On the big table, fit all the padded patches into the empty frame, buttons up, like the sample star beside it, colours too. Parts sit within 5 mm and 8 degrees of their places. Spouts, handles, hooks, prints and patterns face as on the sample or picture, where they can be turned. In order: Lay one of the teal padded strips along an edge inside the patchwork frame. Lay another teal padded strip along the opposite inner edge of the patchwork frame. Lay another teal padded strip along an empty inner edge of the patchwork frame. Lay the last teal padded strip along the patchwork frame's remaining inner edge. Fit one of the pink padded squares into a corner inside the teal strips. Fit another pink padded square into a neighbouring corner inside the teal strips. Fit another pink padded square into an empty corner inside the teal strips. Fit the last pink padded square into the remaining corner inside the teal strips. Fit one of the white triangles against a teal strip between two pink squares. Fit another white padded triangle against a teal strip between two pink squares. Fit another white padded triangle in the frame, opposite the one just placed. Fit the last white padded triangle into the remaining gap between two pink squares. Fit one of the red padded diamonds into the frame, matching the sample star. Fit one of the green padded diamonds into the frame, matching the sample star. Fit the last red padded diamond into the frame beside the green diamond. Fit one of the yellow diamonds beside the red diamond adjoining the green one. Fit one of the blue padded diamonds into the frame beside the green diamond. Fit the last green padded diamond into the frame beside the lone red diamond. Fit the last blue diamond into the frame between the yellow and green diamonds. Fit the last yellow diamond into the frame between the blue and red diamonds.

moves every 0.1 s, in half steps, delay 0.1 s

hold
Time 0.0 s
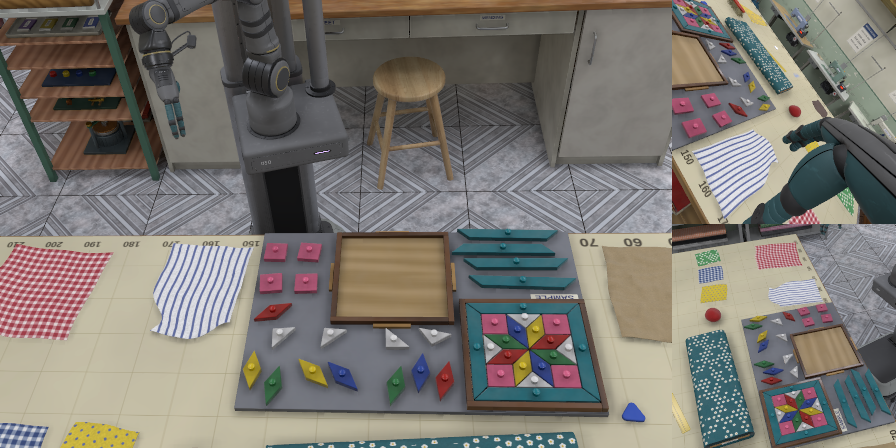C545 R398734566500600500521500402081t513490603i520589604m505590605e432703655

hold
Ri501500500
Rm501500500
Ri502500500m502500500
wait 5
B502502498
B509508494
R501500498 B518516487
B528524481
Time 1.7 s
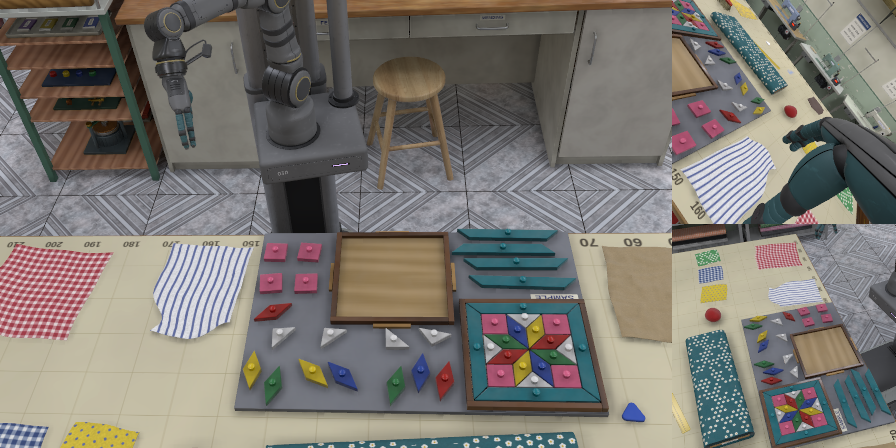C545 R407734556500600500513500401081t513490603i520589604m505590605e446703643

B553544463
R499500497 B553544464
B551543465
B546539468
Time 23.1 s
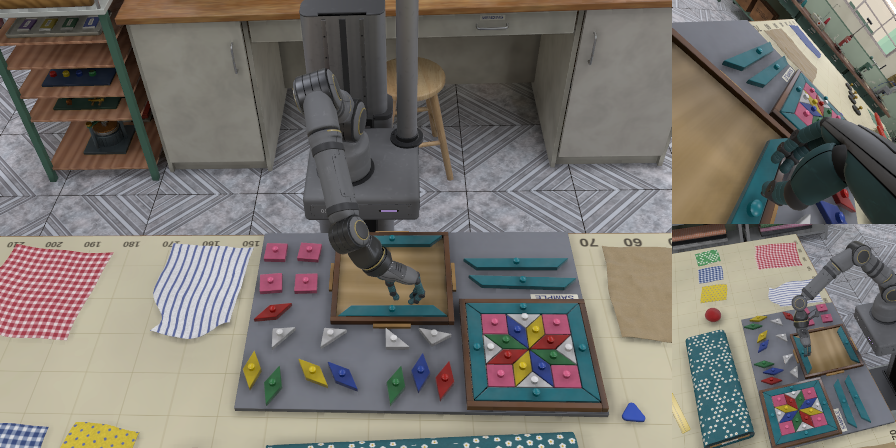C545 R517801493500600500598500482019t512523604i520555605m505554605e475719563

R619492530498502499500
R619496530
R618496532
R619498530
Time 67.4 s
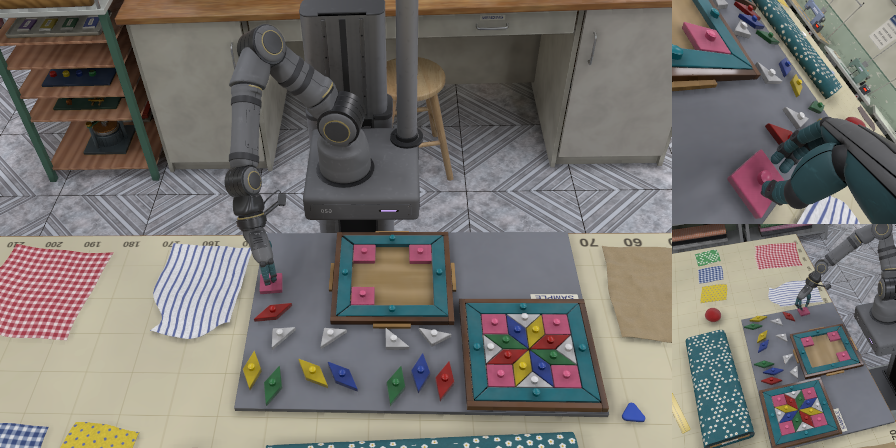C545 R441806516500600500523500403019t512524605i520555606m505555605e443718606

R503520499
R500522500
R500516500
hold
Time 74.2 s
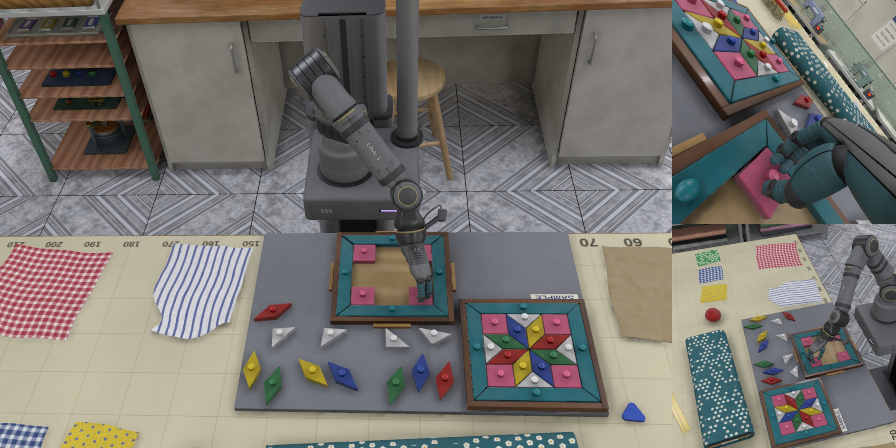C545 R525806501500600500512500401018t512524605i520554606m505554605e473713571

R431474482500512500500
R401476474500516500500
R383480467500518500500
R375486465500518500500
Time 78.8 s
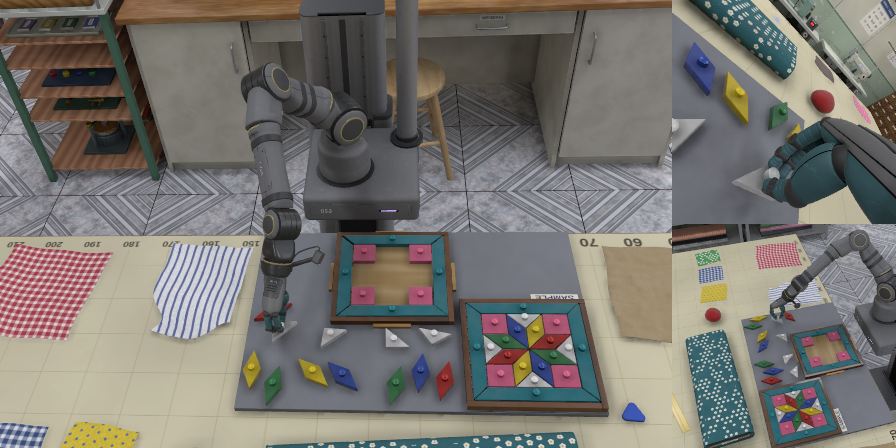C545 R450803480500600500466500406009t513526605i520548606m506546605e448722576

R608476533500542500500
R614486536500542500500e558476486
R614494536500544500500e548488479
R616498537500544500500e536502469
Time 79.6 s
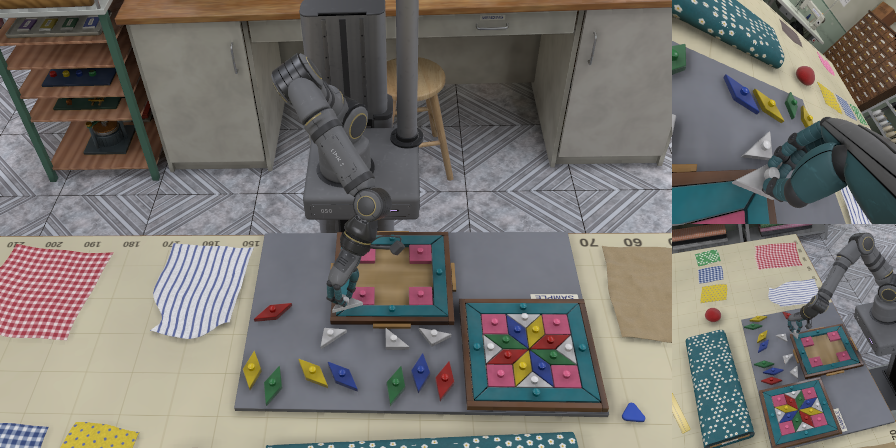C545 R486799491500600500426500433008t513526604i520548605m506546605e465717569

R602510533502542501500e537546434
R587514527502538501500e535550437
R559524520502530501500e524550447
R534532512500520500500e512542461
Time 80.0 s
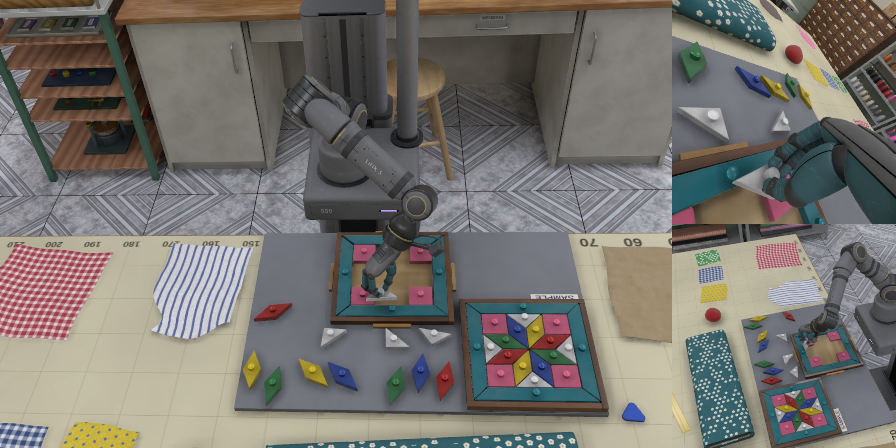C545 R504800497499600500412499453008t513526604i520548605m506546605e471724559

R515526505
hold
R500504500
R497500501501500498500
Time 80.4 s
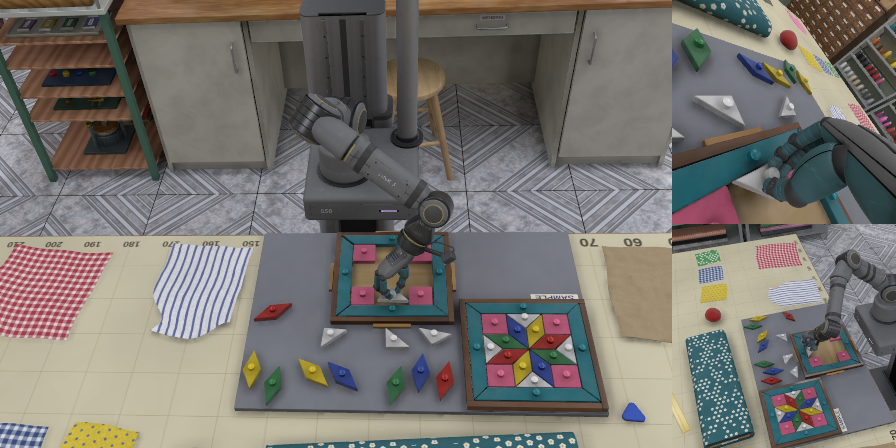C545 R509804498499600500408499461008t513526604i520548605m506546605e473729554

hold
hold
hold
R497502501500498500500
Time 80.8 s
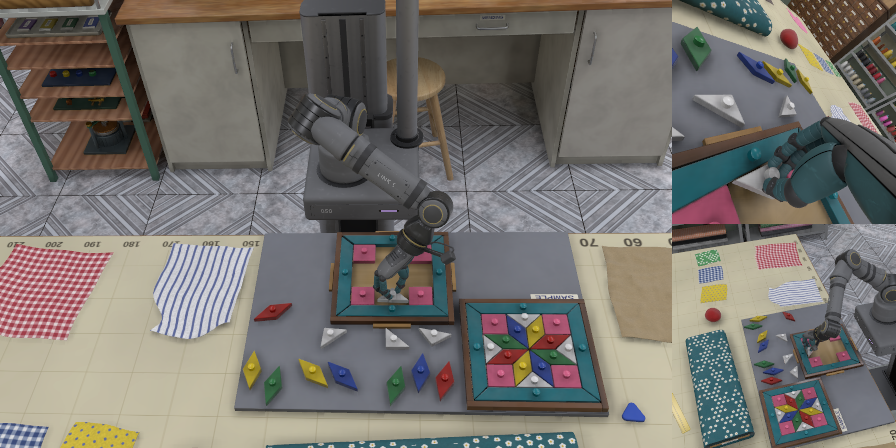C545 R509804498500600500408500461008t513526604i520548605m506546605e472729554

R495506502500496500500
R494512504
R495516502
R498518499
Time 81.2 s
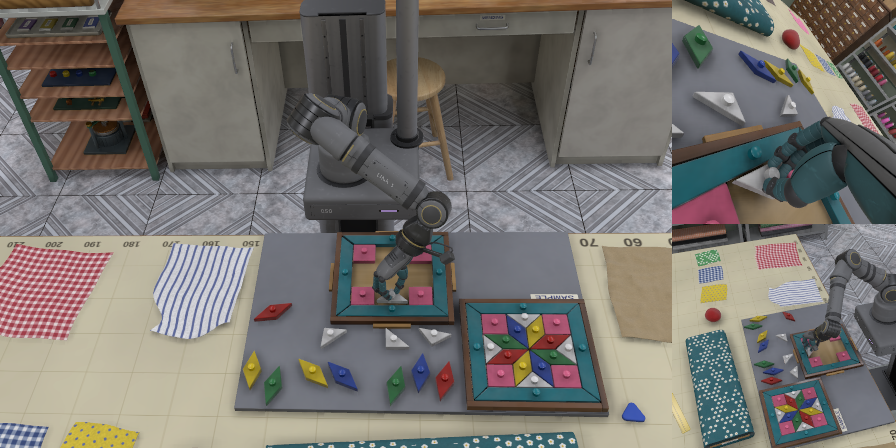C545 R508806499500600500409500460008t513526604i520548605m506546605e472729554

R497516496e495516488
R498512495500502500500e493520488
Re490520488
hold
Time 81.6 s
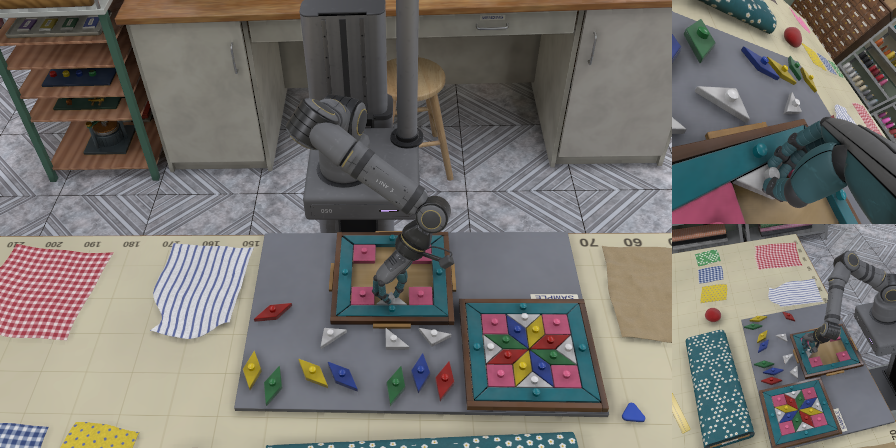C545 R508808498500600500408500460008t513526604i520548605m506546605e471731552

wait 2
R498502499m500499500
Rt500501500i500499500
Rt500499500i500501500m500501500
R498500499t500498500i500502500
Rt500498500i500503500m500503500
R500494500t500497500i500503500m500503500
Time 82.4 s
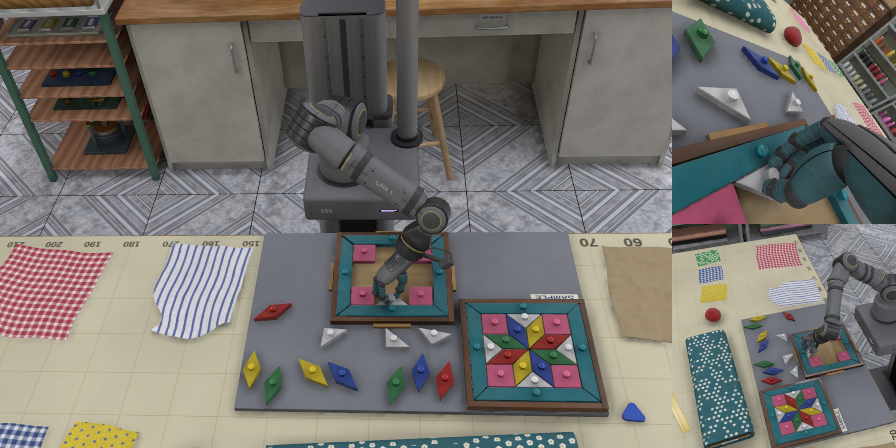C545 R508808498500600500408500460010t512525604i520549605m506547605e470733552

R500480500t500496500i500504500m500504500
R498466499i500504500m500504500
R487464494t501500500m500505500
R472470484500502500500t500502500i500502500
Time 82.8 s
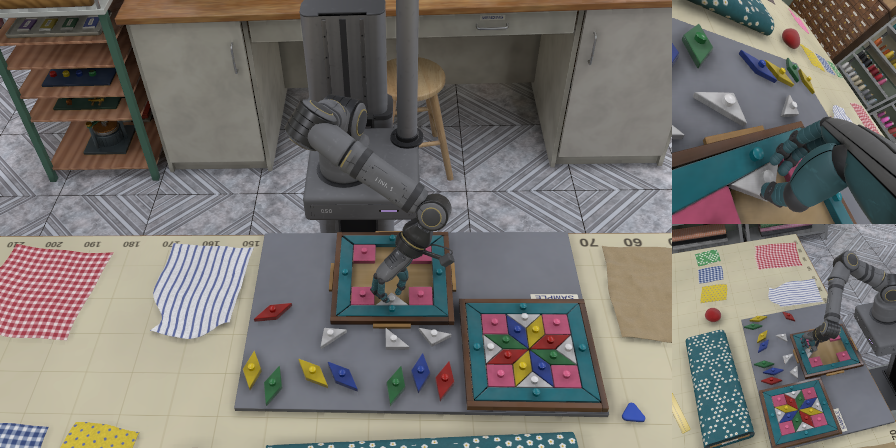C545 R508805498500600500408500460018t512521604i520553605m506551605e470732552

R448476470500504500500
R426478455500506500500
R413484446500506500500t500501500
R406490442500506500500
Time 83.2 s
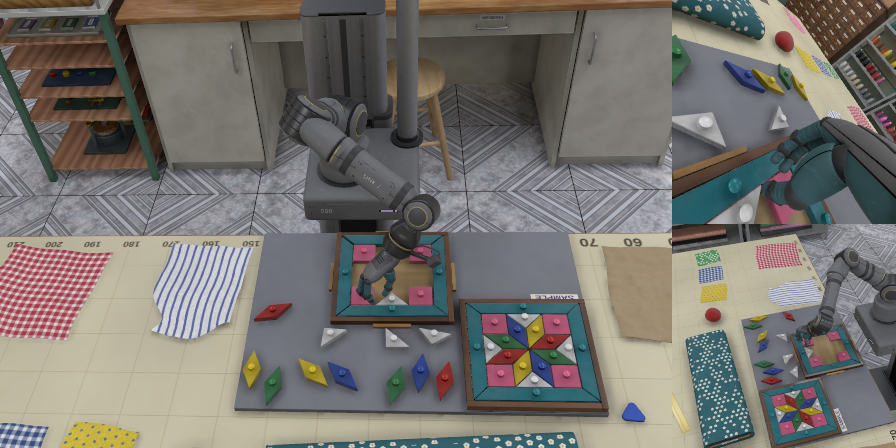C545 R499801493500600500407500462018t512523604i520554605m506554605e467730554

R406498442500506500500
R408502443500506500500
R417506448497506501500
R428512456
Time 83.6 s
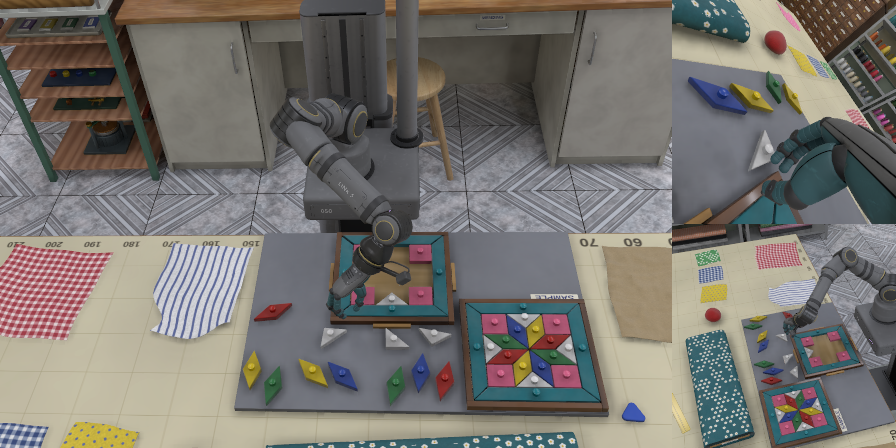C545 R484801483500600501406500466018t513524604i520554605m506554605e462732555

R450522471497504501500
R470530483500502500500
R488526492
hold
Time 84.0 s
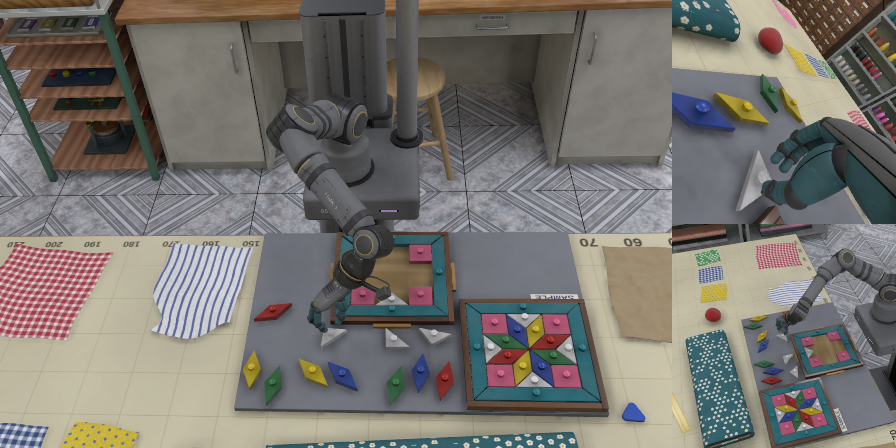C545 R476804478500600500405500468018t513524604i520554605m506554605e460735554

R498504499
hold
hold
R500482500
R499468502
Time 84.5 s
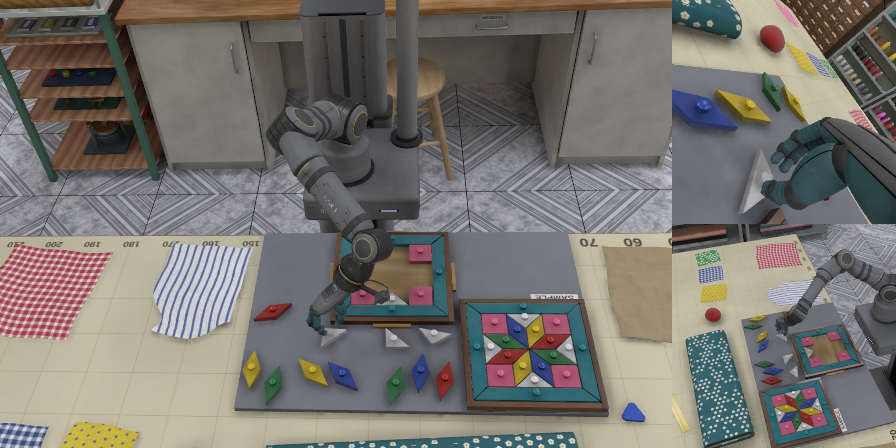C545 R475806478500600500405500468018t513524604i520554605m506554605e460736553

R497458510
R491462522
R485470544
R478478558
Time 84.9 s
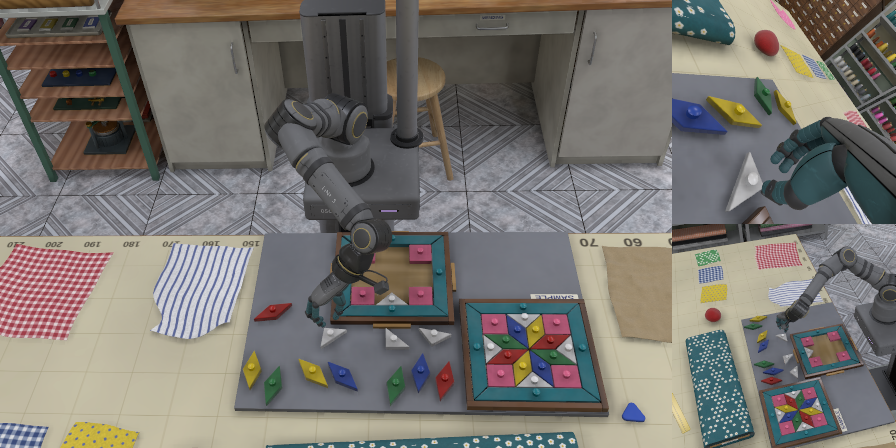C545 R475799480500600500405500468018t513524604i520554605m506554605e459734555

R477490565
R478498558
R484502541
R490500524
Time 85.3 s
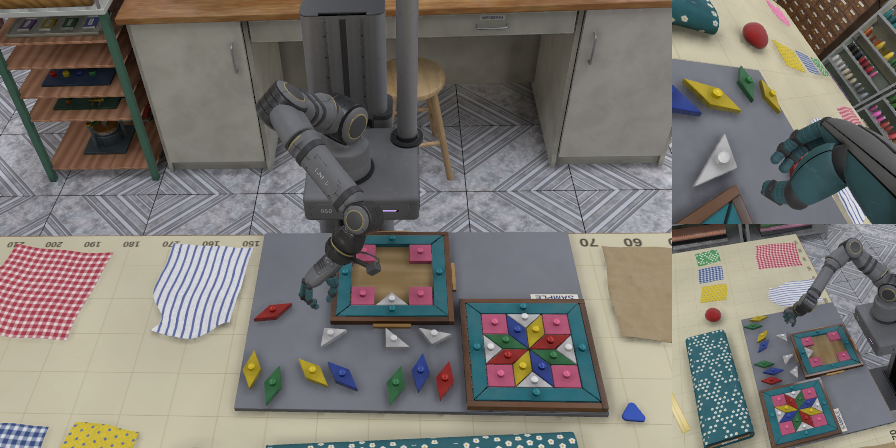C545 R471798490500600500405500467018t513524604i520554605m506554605e455727563

hold
R498498504
hold
hold
R503516490
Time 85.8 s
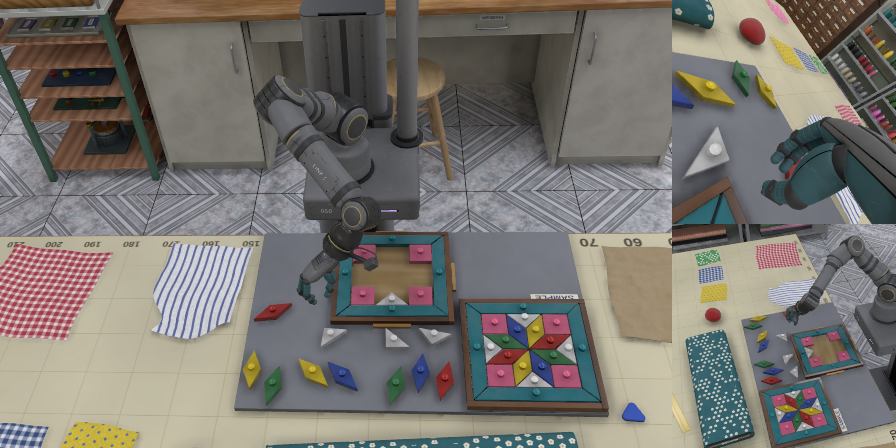C545 R471798492500600500405500468018t513524604i520554605m506554605e454725566

R506532479
R515528456
R518510440
R521500435
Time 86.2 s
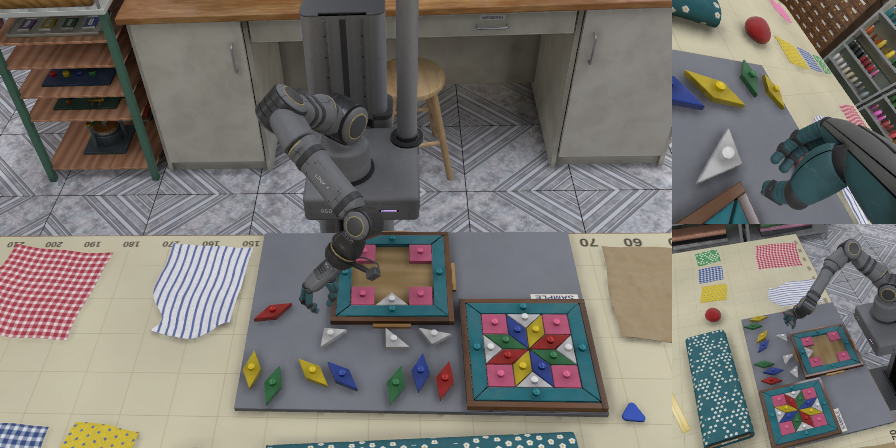C545 R472801488500600500405500468018t513524604i520554605m506554605e455728562

R519504443
R513518460
R507528477
R504524488
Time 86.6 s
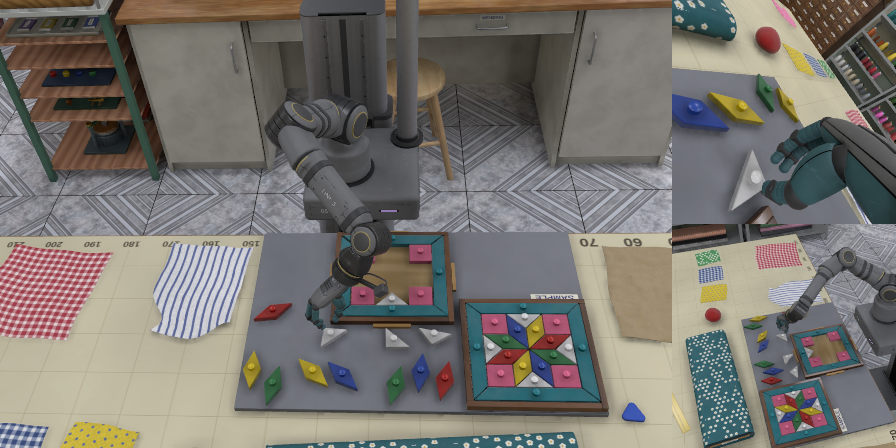C545 R475803479500600500405500468018t513524604i520554605m506554605e459734555

R500514496
hold
hold
hold
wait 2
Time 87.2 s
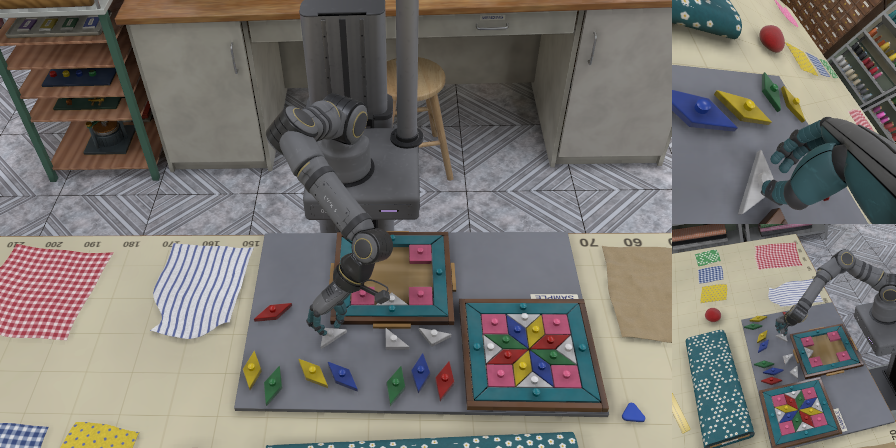C545 R475805478500600500405500468018t513524604i520554605m506554605e460736553

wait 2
R500482500
R501468503
R497458510
R491462522
R484470541
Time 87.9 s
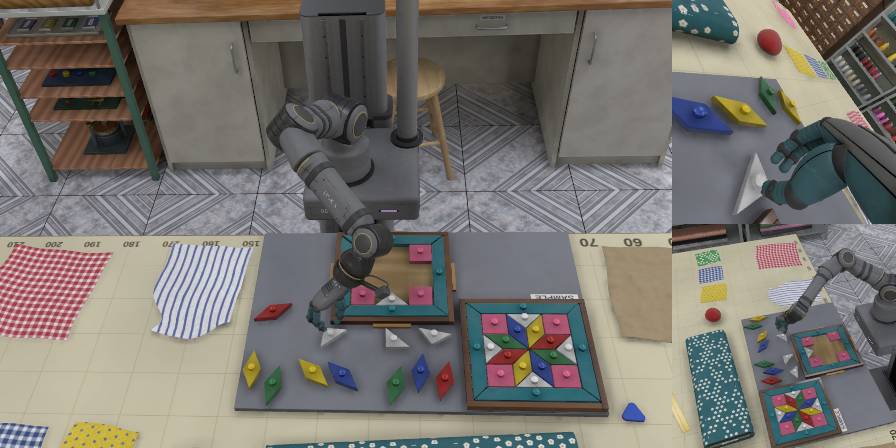C545 R476801478500600500405500468018t513524604i520554605m506554605e460735554

R478478558
R477490565
R480500559
R486502542
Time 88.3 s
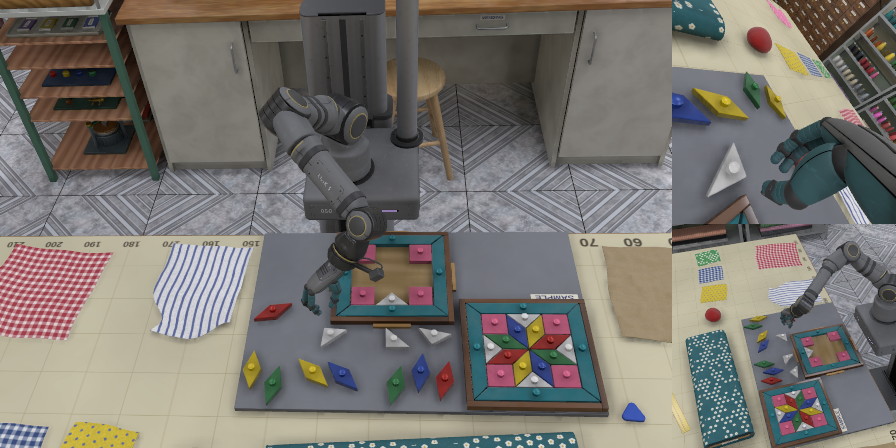C545 R473797486500600500405500468018t513524604i520554605m506554605e456728561

R490500524
R495496511
hold
hold
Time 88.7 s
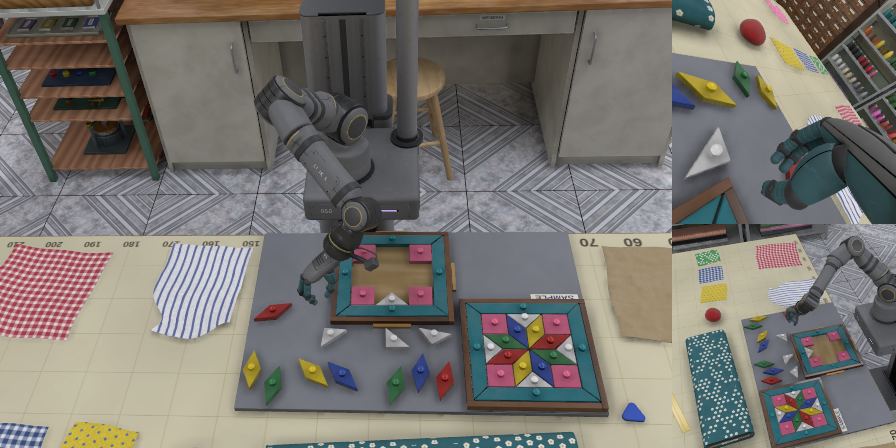C545 R471798492500600500405500468018t513524604i520554605m506554605e454725565

hold
R503518490
R506534479
R515530456
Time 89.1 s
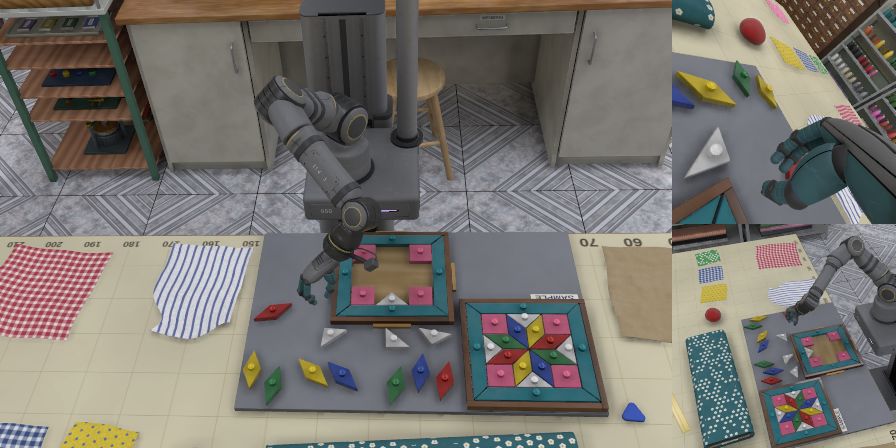C545 R471799491500600500405500468018t513524604i520554605m506554605e454726565

R520510441
R523500435
R519504443
R511518459
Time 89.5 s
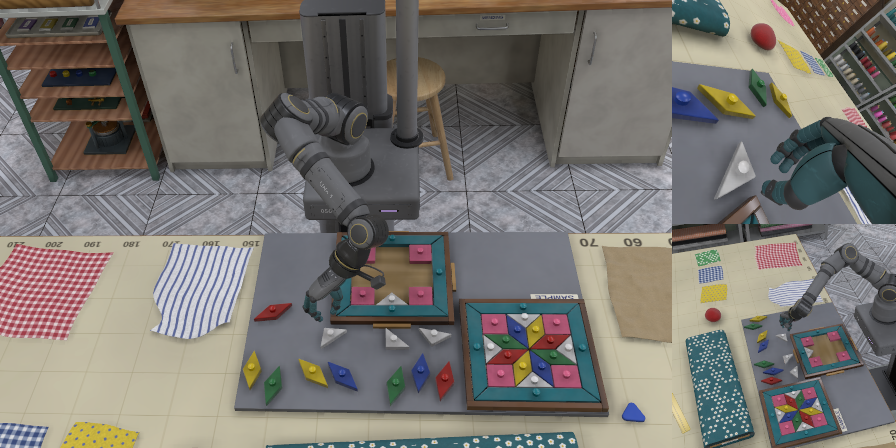C545 R474801482500600500405500468018t513524604i520554605m506554605e457731558

R506528474
R504524488
hold
R500504500
